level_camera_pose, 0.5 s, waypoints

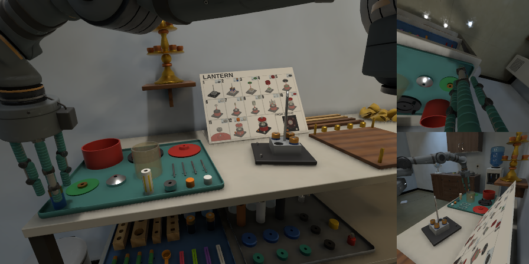R -333 227 379, -12 98 13, -33 9 -94, 42. Base. Camera 286, -2 30 95, 100 7 0
R417557345488598513467509406042 B500500500

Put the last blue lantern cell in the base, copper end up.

R417557345489598513466509406024
